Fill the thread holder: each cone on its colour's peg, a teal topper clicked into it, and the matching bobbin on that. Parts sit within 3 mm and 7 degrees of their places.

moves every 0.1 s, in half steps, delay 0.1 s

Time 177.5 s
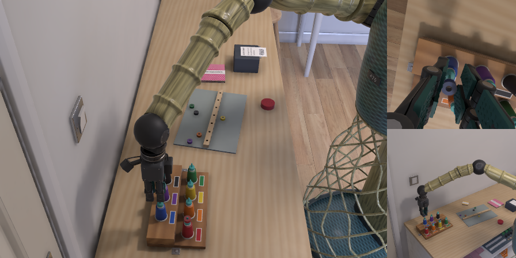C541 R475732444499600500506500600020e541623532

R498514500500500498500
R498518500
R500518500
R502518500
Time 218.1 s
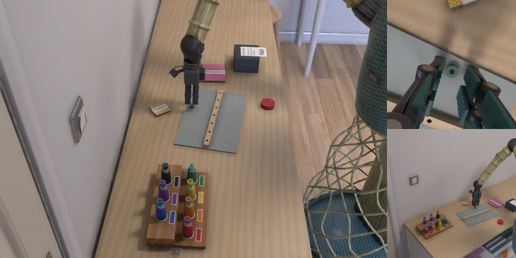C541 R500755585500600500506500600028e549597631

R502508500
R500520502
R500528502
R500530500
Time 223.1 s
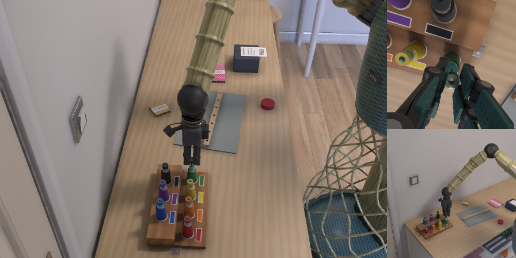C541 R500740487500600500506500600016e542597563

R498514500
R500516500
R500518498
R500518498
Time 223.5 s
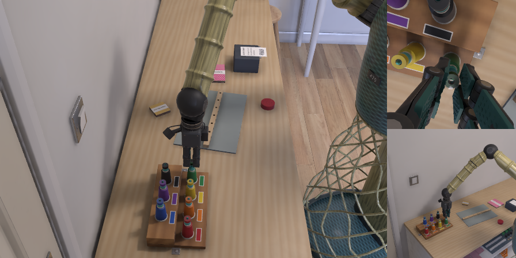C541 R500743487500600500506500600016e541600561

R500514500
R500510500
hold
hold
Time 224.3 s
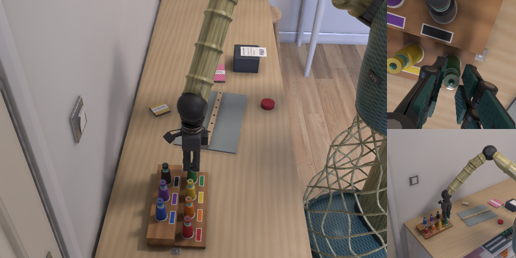C541 R500746487500600501506499600028e540601560

hold
hold
hold
hold
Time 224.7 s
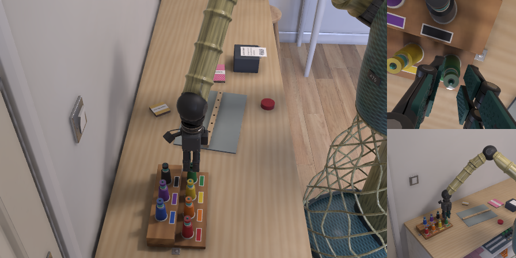C541 R500746487500600501506499600028e540601561

hold
R502478500
R506454499500500500532
R524432499
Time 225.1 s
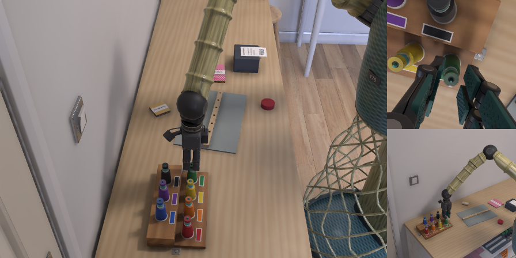C541 R500741486500600500506500600028e542598562

R544426499e532440518
R561422497e538434518
R569426496e543434515
R571432496e543436511
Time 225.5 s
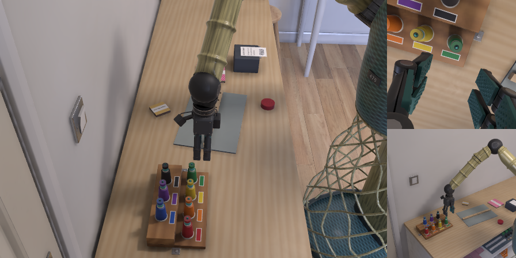C541 R512725486499600500506500600060e550584565

R569442496e539446508
R557462496e530462505
R543482497
R523496496
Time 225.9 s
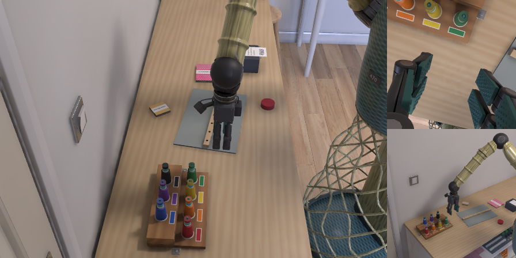C541 R523716485499600500506500600060e556576566

hold
R500500500
hold
hold
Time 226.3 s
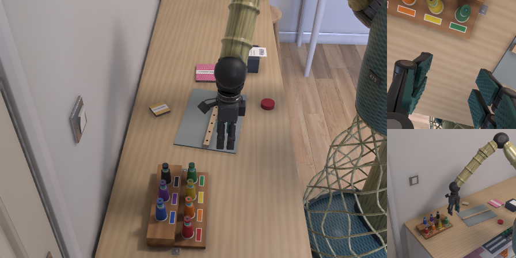C541 R525716485500600501506499600060e557574566

hold
hold
hold
hold
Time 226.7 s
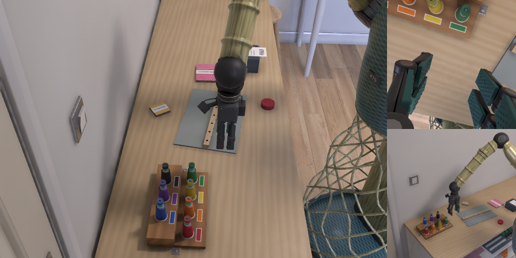C541 R525716485500600501506499600060e557574566

hold
hold
hold
hold
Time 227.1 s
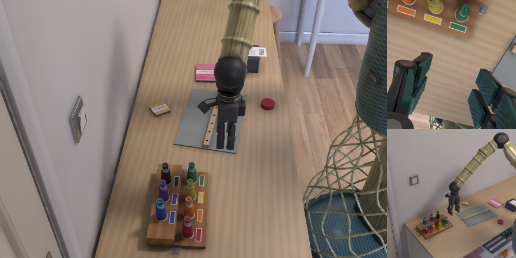C541 R525716485500600501506499600060e557574566

done
